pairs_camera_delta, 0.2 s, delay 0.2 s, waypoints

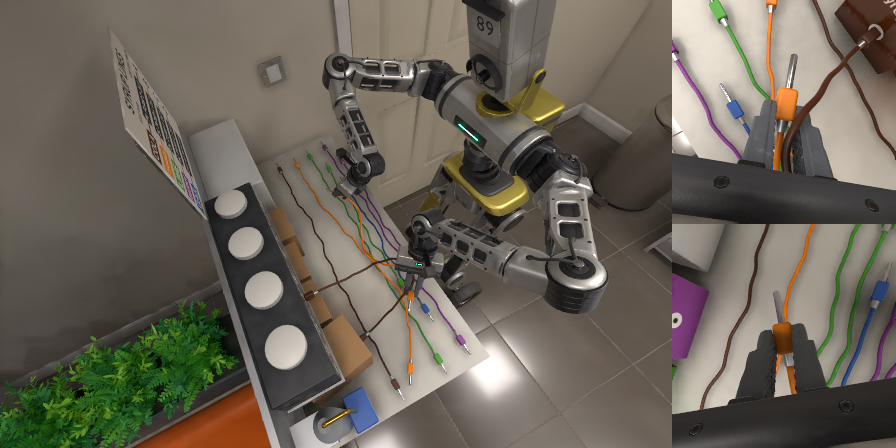R 5 -108 1052, -44 25 86, 53 -70 48, 15. L 202 178 843, -6 86 51, -97 -18 19, 15. Base. Camera 1821, -12 -51 -85

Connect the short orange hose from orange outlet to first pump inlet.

R: position x=+5 y=+27 z=-44 rotation rx=-3.7 ry=-5.3 rz=-6.3 grip=-15 | L: position x=-9 y=-7 z=-31 rotation rx=+0.7 ry=+3.2 rz=+7.4 grip=-15 | base forward=+0 left=+0 turn_left=+0.0
